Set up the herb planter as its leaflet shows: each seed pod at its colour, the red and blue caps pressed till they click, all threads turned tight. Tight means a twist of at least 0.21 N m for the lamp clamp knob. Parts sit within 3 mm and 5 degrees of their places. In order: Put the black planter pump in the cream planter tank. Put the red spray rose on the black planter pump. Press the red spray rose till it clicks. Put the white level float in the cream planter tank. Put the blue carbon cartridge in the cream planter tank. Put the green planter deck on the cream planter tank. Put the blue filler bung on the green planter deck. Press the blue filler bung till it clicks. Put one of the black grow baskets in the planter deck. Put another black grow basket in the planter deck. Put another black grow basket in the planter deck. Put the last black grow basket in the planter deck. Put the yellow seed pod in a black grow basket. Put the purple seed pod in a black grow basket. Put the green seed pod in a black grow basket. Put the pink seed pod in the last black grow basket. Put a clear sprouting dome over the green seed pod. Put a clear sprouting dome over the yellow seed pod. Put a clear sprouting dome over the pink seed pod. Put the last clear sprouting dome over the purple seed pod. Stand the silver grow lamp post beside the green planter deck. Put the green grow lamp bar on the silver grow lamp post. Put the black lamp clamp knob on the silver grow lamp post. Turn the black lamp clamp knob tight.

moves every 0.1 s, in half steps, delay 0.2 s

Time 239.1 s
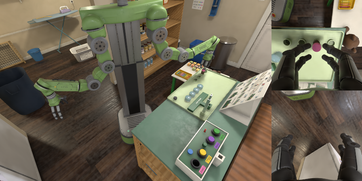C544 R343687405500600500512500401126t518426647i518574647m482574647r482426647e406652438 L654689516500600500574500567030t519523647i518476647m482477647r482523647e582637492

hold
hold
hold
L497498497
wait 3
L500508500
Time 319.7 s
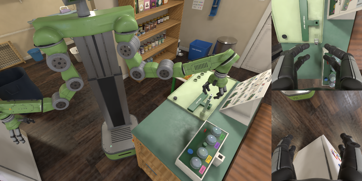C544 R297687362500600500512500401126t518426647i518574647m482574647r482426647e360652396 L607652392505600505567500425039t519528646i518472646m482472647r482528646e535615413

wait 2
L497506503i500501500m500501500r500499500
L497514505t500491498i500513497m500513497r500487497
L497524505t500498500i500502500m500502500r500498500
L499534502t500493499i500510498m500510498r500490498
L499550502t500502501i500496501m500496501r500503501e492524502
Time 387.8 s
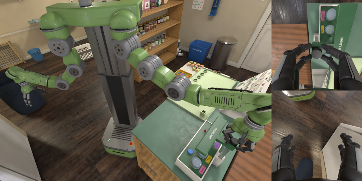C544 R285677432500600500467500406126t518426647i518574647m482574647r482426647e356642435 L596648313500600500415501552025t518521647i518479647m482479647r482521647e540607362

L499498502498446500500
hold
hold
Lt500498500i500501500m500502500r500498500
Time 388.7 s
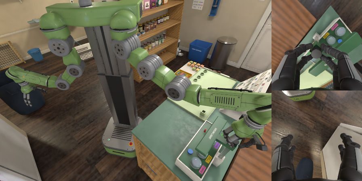C544 R285677432500600500467500406126t518426647i518574647m482574647r482426647e356642435 L596648313500600499401500511016t518515647i518483647m482484647r482516647e540607362

Li500505500
Lt500495498i500506498m500507497r500493497
Lt500493497i500509497m500511496r500489496
L499498502500512500500t500495498i500505498m500507497r500492497
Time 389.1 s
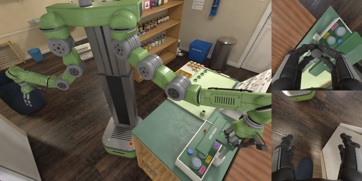C544 R285677432500600500467500406126t518426647i518574647m482574647r482426647e356642435 L596648313500600499401500511006t518510647i518488647m482489647r482512647e540607362

L499498502500528500500t500497499i500504498m500506498r500494498
L499500502500556500500m500505498
L499498502500584498500i500504498m500503499r500495498
L499498502500600498500t499500500i500504498m500502499r500495498
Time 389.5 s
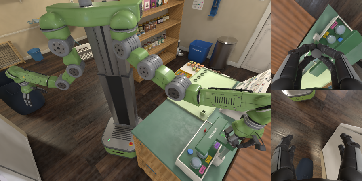C544 R285677432500600500467500406126t518426647i518574647m482574647r482426647e356642435 L596648313500600500406500533003t519507646i518487647m482492646r482511647e540606362

L499498502500604500500i500504498m500501500r500495498
L497498503502604500500t500501500i500506498m500501500
L497498503502604500500i500508498m500501500
L499498502500604500500t500501500
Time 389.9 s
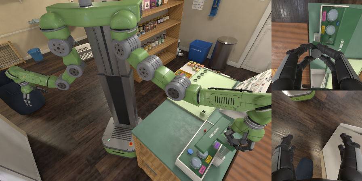C544 R285677432500600500467500406126t518426647i518574647m482574647r482426647e356642435 L596648313501600499446501584010t519506646i518481648m482491646r482516649e540606362

L499498502500604500500
L499498502500604500500r500499500
L499498502500604500500i500501500
L499498502500604500500m500499500
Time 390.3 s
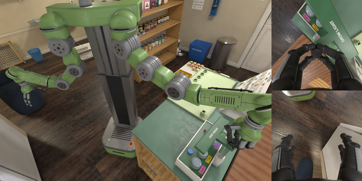C544 R285677432500600500467500406126t518426647i518574647m482574647r482426647e356642435 L596648313501600500521500598003t519507646i518488647m482492646r482510647e539605362

L497498503500604500500
L497500503502604500500
L497500503502606500500m500501499
L499498502500604500500i500507497m500502499r500492497
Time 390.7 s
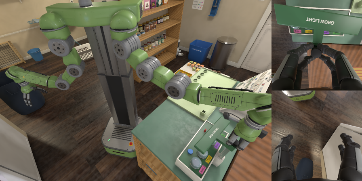C544 R285677432500600500467500405126t518426647i518574647m482574647r482426647e356642435 L596648313500600500589500546008t519508646i518484648m482491646r482515648e539603362

L499498502500604500500i500503499m500501500r500497499
L499498504500604498500
L499498502500604498500i500501499
L499498502500604500500i500502499m500499500r500497499
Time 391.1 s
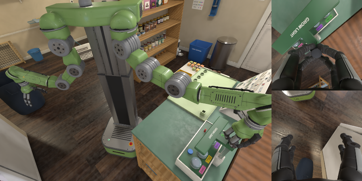C544 R285677432500600500467500406126t518426647i518574647m482574647r482426647e356642435 L596648313500600500598500479003t519508646i518488647m482492646r482510647e539601363

L499498502500604500500
L499498504500604500500m500500499
L499500504500604500500t499498500i500510497m500504499r500488496
L499498504500604498500t499497499i500512496m500505499r500488496
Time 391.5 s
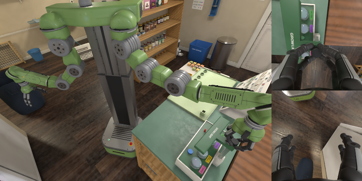C544 R285677432500600500467500406126t518426647i518574647m482574647r482426647e356642435 L596648313500600499555499417010t519508646i518482648m482492646r482517649e538599363

L497498503500604498500i500506498m500504499r500494498
L499498502502604500500i500503499m500503499r500496498
L499498502502604500500t499499500i500502499m500502499r500496498
L499498502500604500500t499500500i500501499m500501499r500495498
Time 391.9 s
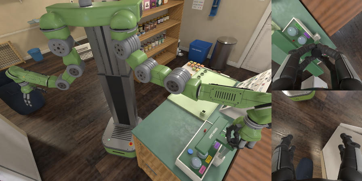C544 R285677432500600500467500406126t518426647i518574647m482574647r482426647e356642435 L596648313500600500471500404001t519507646i518490646m482493646r482511647e538595363

L499498502500604500500i500501500m500501500r500495498
L499498502500574500500i500501500
L499500504500532498500m500502500
L501500504t500501500m500502499r500492497
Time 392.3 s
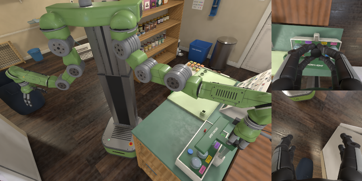C544 R285677432500600500467500406126t518426647i518574647m482574647r482426647e356642435 L596648313500600500416500445002t519507646i518488646m482490647r482516649e538591364

Li500501500
hold
Lt499502501i500499500m500499500r500501500
Lt499507501i500495500m500494500r500505500
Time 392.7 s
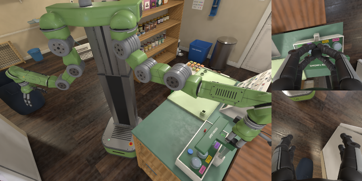C544 R285677432500600500467500406126t518426647i518574647m482574647r482426647e356642435 L596648313501600500415501448002t519508646i518490646m482491646r482509646e537592364

Lt500511500i500491500m500490500r500510500
Lt500511500i500491500m500489500r500510500
Lt500510501i500493501m500492501r500508501
Lt500505501
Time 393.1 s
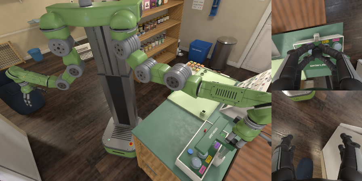C544 R285677432500600500467500405126t518426647i518574647m482574647r482426647e356642435 L596648313501600500415501448015t519515646i518484646m482485646r482516646e537592364

Lt500501500i500499500m500499500r500501500
Lt500499500
L499496502500468500500
L499496502498426500500
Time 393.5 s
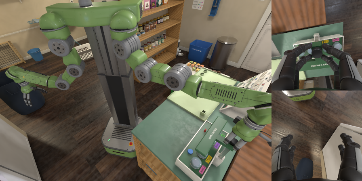C544 R285677432500600500467500406126t518426647i518574647m482574647r482426647e356642435 L596648313501600500416501445025t519521647i518480646m482480646r482520647e537592364

L499498502498402500500
L499500502500394502500
L499498502500394502500
L499498502500394500500
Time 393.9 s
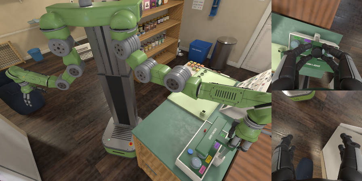C544 R285677432500600500467500406126t518426647i518574647m482574647r482426647e356642435 L596648313500600500474500403025t519521647i518480646m482480646r482520647e538595364

L499498502500394500500
L499498502500394500500
L499498502498394500500
L499498502498394500500
